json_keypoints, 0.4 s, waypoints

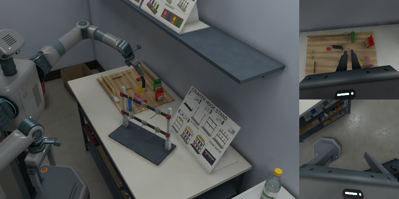R 353 -408 1014, 0 0 -100, 0 -100 0, 128. L 605 562 934, 35 29 -89, 64 -77 0, 14. Base. Camera 876 -1140 1999, -10 80 -60, 99 12 0
{"right": {"points": [353.5, -407.9, 1134.1, 353.4, -333.9, 1014.1, 353.3, -481.9, 1014.1]}, "left": {"points": [562.8, 527.2, 1040.9, 615.9, 549.1, 934.2, 593.8, 575.4, 934.1]}, "base": [0.0, 0.0, 0.000]}

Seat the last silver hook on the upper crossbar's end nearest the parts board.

{"right": {"points": [353.8, -408.5, 1133.8, 353.7, -334.6, 1013.8, 353.6, -482.6, 1013.8]}, "left": {"points": [632.6, 604.3, 990.1, 688.8, 623.1, 884.4, 668.6, 650.9, 884.1]}}
